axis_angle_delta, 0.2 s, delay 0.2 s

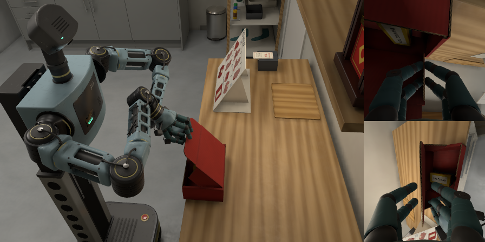R 452 -4 243, 67 -1 -75, -75 1 -67, 26, tips 18 -21 131, 19 21 131, -19 21 131, -19 -21 131. L 493 101 134, 87 6 -49, -13 98 -11, 0, tips 19 5 130, 19 -8 130, -19 -7 131, -19 6 130. Base. Camera 606 -806 1033, -15 74 -66, 99 13 -8

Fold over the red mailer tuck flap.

right position: 0.5 0.1 -0.5; rotation: 0.22 0.97 0.03 1.6; gripper: 2.6; thumb: 0.0 0.0 0.0; index: 0.0 0.0 0.0; middle: 0.0 0.0 0.0; ring: 0.0 0.0 0.0
left position: 0.0 0.0 0.0; rotation: -0.26 -0.88 0.39 0.3; gripper: 0.0; thumb: 0.0 -1.4 -0.7; index: 0.0 2.1 -1.2; middle: 0.0 2.1 -1.2; ring: 0.0 -2.2 -1.3
base: 0.0 0.0 0.0
